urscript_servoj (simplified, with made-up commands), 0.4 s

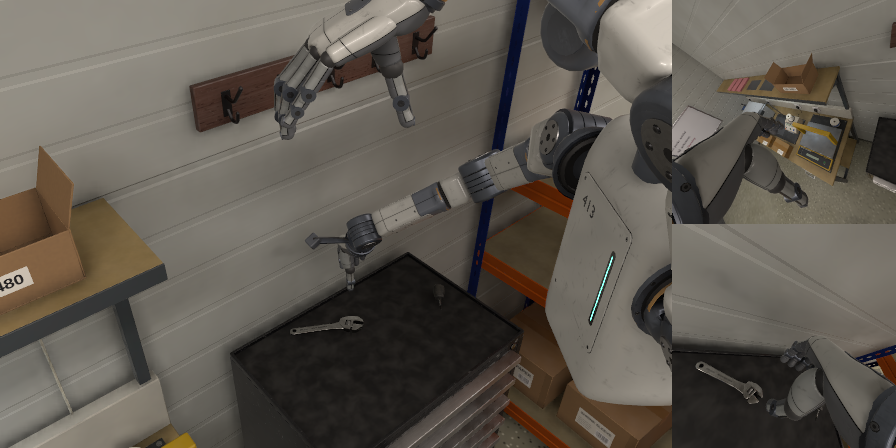R joints 13 50 -35 62 -163 60 -77, 362 -508 174, 0 1 -100, 12 -99 -1, 62, tips 15 9 124, 21 85 126, 4 86 125, -12 86 122, -27 88 109. L joints 156 13 -104 80 119 -88 63, 384 -12 817, 0 0 -100, -100 0 0, 96, tips 15 12 123, 21 -106 124, 4 -106 125, -13 -107 122, -28 -104 102. Torso joints 928. Camera 406 534 1086, -1 -80 -59, -100 2 0
right: servoj([0.2216, 0.8659, -0.6063, 1.0804, -2.8486, 1.0510, -1.3416])
right: rq_move(90)
right: set_thumb([0.015, 0.009, 0.124])
right: set_index([0.021, 0.085, 0.126])
right: set_middle([0.004, 0.086, 0.125])
right: set_ring([-0.012, 0.086, 0.122])
right: set_little([-0.027, 0.088, 0.109])
left: servoj([2.7199, 0.2285, -1.8198, 1.3974, 2.0732, -1.5432, 1.1001])
left: rq_move(0)
left: set_thumb([0.015, 0.012, 0.123])
left: set_index([0.021, -0.106, 0.124])
left: set_middle([0.004, -0.106, 0.125])
left: set_ring([-0.013, -0.107, 0.122])
left: set_little([-0.028, -0.104, 0.102])
set_torso([0.928])

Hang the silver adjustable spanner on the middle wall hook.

right: servoj([0.2559, 0.8403, -0.6520, 1.0096, -2.8507, 1.0120, -1.3286])
right: rq_move(89)
right: set_thumb([0.015, 0.008, 0.124])
right: set_middle([0.004, 0.086, 0.124])
right: set_little([-0.028, 0.089, 0.109])
left: servoj([2.7194, 0.2284, -1.8199, 1.3986, 2.0733, -1.5427, 1.1008])
